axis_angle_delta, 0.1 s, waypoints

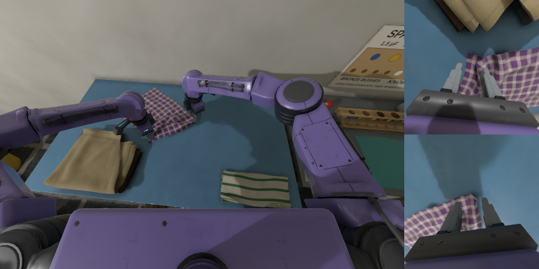R 562 36 858, 5 3 -100, -85 -52 -5, 43. L 453 240 859, 4 3 -100, 85 52 5, 41. Base. Head 0 60. Camera 117 0 1437, 50 0 -87, 0 -100 0

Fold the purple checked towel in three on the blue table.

right position: 0.0 0.7 -1.8; rotation: 0.89 -0.43 -0.12 0.1
left position: -0.9 0.1 -1.8; rotation: 1.00 0.02 0.03 0.5; gripper: 4.2
